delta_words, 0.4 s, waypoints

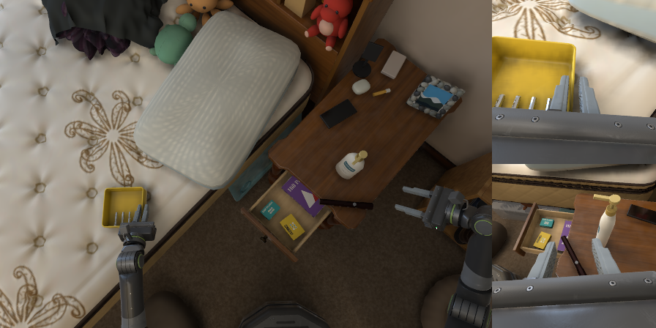R 464 971 155, -69 62 37, 48 0 88, 50. L -367 1172 153, -3 50 87, 100 -1 4, 14. Camera 1216, 0 97 26, 100 0 0

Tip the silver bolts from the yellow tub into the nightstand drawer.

R right 0 L away 1 tipaway 0 close 13
